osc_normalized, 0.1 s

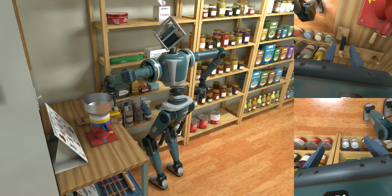R -4 -449 756, -1 0 -100, 0 100 0, 110. L 214 466 935, -2 1 -100, 25 97 0, 36. Base. Camera -1064 1323 1751, 64 -62 -45, -69 -72 0

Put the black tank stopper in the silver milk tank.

[0.000, 0.000, 0.000, 0.000, 0.000, 0.000, -1.00, -0.001, 0.003, -0.042, -0.008, 0.007, -0.002, 0.34, 0.000, 0.000, 0.000]
